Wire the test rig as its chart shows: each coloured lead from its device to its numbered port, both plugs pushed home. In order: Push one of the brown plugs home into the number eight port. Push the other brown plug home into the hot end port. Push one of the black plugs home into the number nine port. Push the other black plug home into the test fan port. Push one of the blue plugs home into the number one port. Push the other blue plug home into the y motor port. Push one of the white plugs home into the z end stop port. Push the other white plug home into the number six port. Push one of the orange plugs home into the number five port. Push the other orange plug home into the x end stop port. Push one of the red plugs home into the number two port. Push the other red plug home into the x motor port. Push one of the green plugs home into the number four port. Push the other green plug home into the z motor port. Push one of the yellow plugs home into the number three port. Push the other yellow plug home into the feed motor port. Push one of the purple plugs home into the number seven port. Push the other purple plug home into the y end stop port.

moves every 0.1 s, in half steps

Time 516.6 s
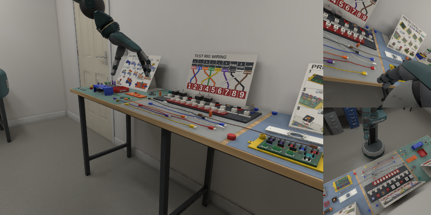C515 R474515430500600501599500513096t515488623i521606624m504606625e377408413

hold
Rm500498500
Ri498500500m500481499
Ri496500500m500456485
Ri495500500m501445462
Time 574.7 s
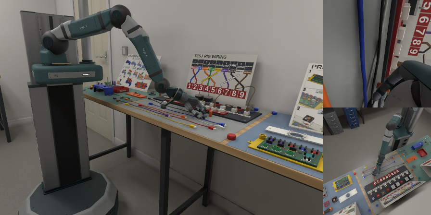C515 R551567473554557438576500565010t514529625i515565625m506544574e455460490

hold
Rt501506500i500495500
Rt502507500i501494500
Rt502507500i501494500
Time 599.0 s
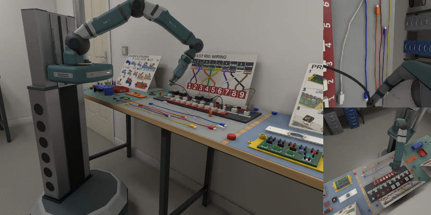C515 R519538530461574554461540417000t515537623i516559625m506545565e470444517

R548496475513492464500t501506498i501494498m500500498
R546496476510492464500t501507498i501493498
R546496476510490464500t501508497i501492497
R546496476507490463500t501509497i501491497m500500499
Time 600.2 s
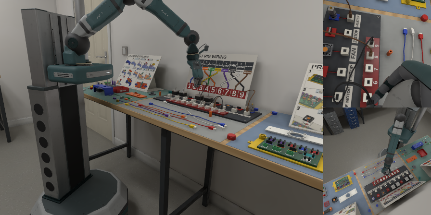C515 R550537515506580559523557421000t515538623i516559625m506545563e461432508

R545498475494486464500
R546498474494488464500
R548498475491488464500
R548498475491488464500
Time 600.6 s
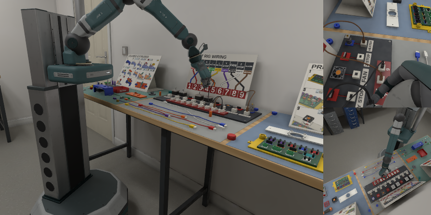C515 R560536511520580557544545422000t515538623i516559625m506545563e461432506

R545500475489488464500
R545504475489488464500
R545510475487490466500
R545520475487490466500
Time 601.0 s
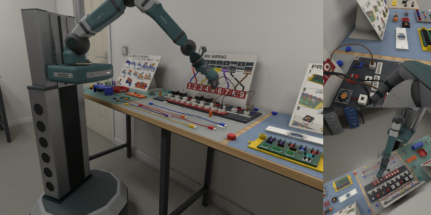C515 R570537506535577553559526423000t515538623i516559625m506545563e463435504

R543534476486490467500
R542546478484492468500
R539554480486494470500
R530552483488496475500
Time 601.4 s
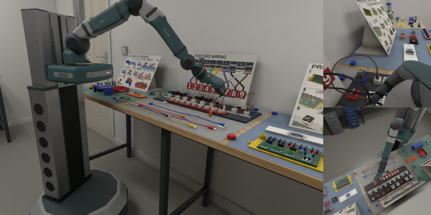C515 R579546502548573548567505426000t515538623i516559625m506545563e470445502

R522544485492496483500t501509497i502489497
R512524492496498490500t501507498i502491498
R504510496t500503499i501495499
Rm500500501
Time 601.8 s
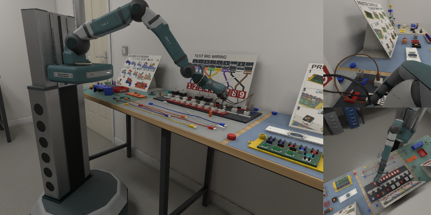C515 R582551500552572546568498426000t515537624i516558625m506545563e474451501

R499500499500500500500
R501500501m500500502
R506504516499496501500
R514512533494490503500
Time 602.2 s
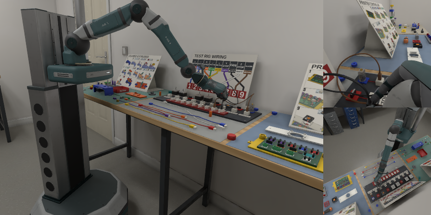C515 R583552502551572546569498428000t515537624i516558625m506544565e474452501

R514522533494490503500
R508530520497494503500
R502522509
hold
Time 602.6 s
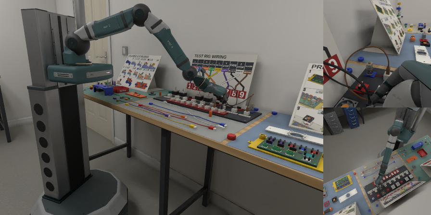C515 R584556506548574547572497430000t515537624i516558625m506545565e476456503

hold
hold
R499500499
R499502499501502499500
R499502499503502497500
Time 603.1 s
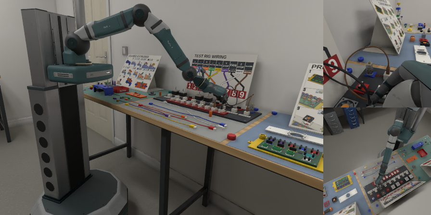C515 R584556506549573547571497430000t515537624i516558625m506545565e476456503

R499502499503502497500
R499504499503502497500
R500506500
R499510501
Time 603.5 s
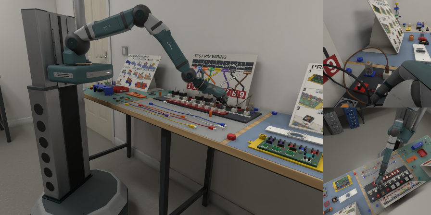C515 R584557506551572547570497429000t515537624i516558625m506545565e476457503

R499510501
hold
R500506500
Rt501506498i501493498
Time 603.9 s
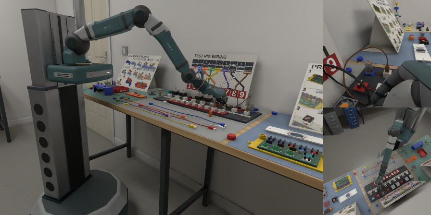C515 R584558506551572547570497429000t515537624i516558625m506545565e477457503

Rt501507498i501492498m500500499
Rt501511497i502489496
R497508500t502518493i503482492
R496510498t502525489i504475488
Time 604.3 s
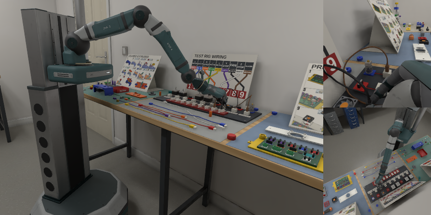C515 R583558506551572547570497429000t516538624i517557625m506545564e477458503

R494510497
R496512498m500500499
R500512503
R504514507
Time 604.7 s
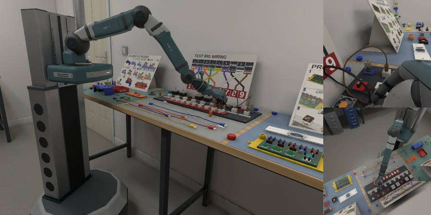C515 R583559506551572547570497429000t516538623i517557625m506545563e477458503

hold
R501514504
R497514500
R493514495
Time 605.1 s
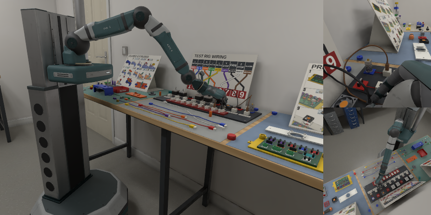C515 R583560506551572547570497429000t516539623i517557625m506545563e477459503

R494514497
hold
R498514504
R504516507
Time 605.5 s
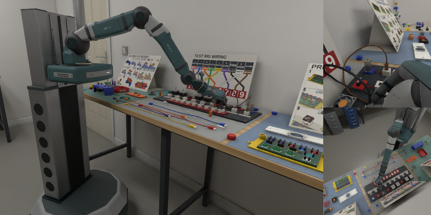C515 R583560506551572547570497429000t516539623i517557625m506545563e477459503

hold
R498516504
R497516503
R496516501
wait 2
R499510501
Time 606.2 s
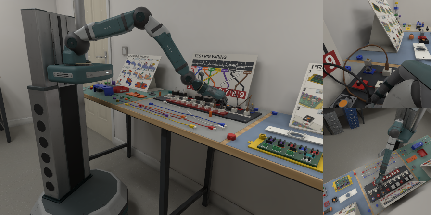C515 R584560506551571547570497429000t517539623i517557625m506545563e477459503

R500504503
R501502501
hold
hold
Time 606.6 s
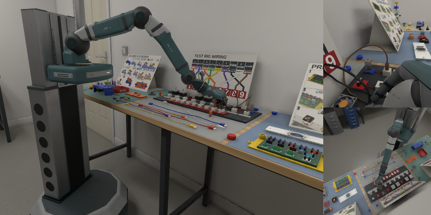C515 R584560506551572547570497429000t516539623i516557625m506545563e477459503

R500502503t502521491i504478490
R500500503t501510496i502489495m500500502
Rt500497500i500501500m500499508
Rt499492501i499505501m500499510
Rt500491501i499505500
R499498499t500493501i499504500m500500504
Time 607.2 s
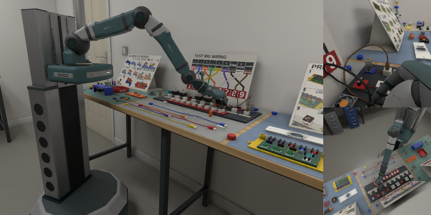C515 R584560506550572548570498429005t515532624i515562625m506543572e477459503

R489478488500502500500t500498500i500502500m500500502
R477454478500504500500i500500501m500500502
R473432476500504500500t500501500
R475422479500504500500i500499500
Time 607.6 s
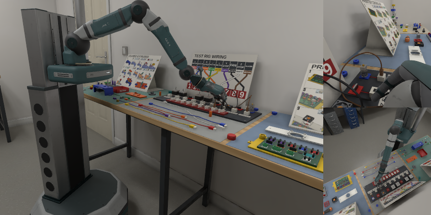C515 R580552503552572547569497428008t515530624i515563626m507543575e474451502

R482428484
R486444488500502500500m500500499
R493470495
R497490500
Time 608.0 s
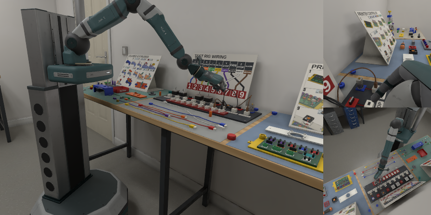C515 R577540500552572546568497426007t515531624i516562626m507543574e468441501

hold
hold
R484498512505502509500t500497500i500503500
R465498524511502517500
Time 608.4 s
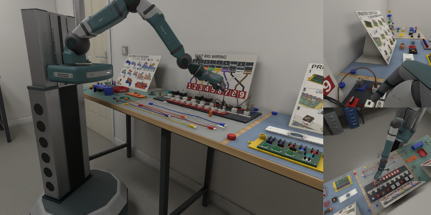C515 R576540501551572546568500426008t515530624i516563626m507543574e468441502

R446494536512502525500
R438494541513504529500
R432494547514504533500
R430496551514506536500
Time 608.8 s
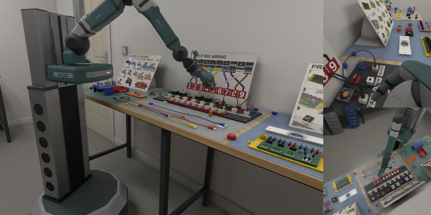C515 R563539509538576552564519425012t515528624i516565626m507543574e461432505

R429496552514506536500
R427496554511506536500
R427494554510506537500
R426494555508506539500
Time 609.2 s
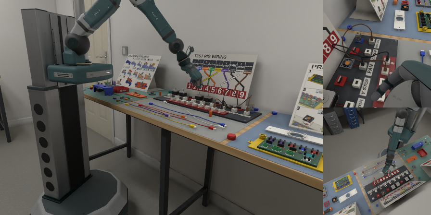C515 R548539519521579557553540425012t515528624i516565626m507543574e455426509

R426496555507506537500
R424498556506504538500
R427496557503504538500
R427496557501504540500
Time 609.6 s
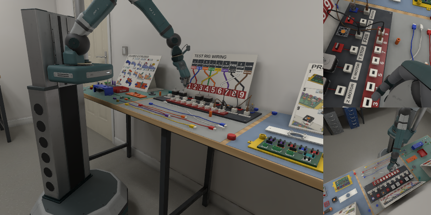C515 R532538530503580560537555425012t515528624i516565626m507543574e450422513

R424496556498504540500
R423496558496504539500
R424496556494504538500
R424494556491502538500
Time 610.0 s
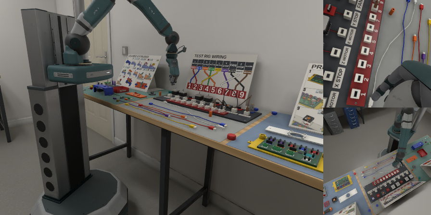C515 R515537541483580558519560422012t515528624i516565626m507543574e448421518

R424494556489500538500
R426496555487500536500
R430498551486498535500
R437498547485496531500
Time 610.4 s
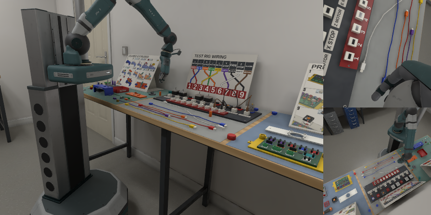C515 R499536552464578551504556417012t515528624i516565626m507543574e447422525

R452498536486496524500
R464498525491498517500
R480500511495498510500
hold
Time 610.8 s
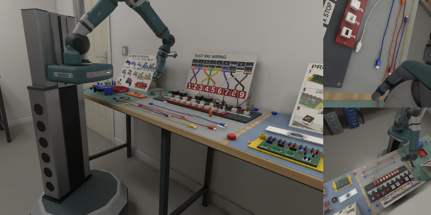C515 R490536558454577544499550413012t515528624i516565626m507543574e448424530

hold
hold
hold
hold
B499500496
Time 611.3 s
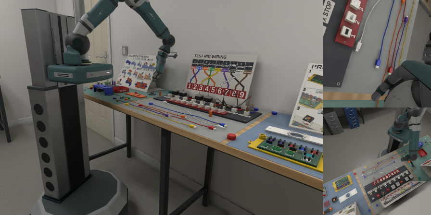C515 R490536557453576544499550413012t515528624i516565626m507543574e448424530

B495500483
B491500464
R499498499 B486501446
R500498497500502500500 B483501434
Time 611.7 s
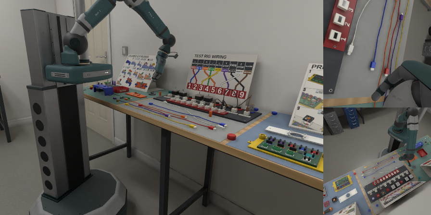C515 R490536550457576548492550414012t515528624i516565626m507543574e446424526

R502500496 B481501429
B482501430
B485501437
B488501451
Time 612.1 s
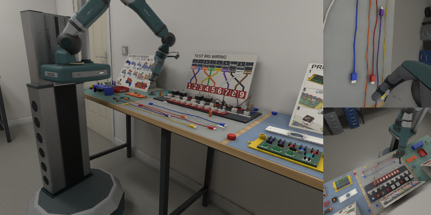C515 R489536532467576555476550417012t515528624i516565626m507543574e441424517

R500500503 B493501471
hold
R500500506500498500500
hold
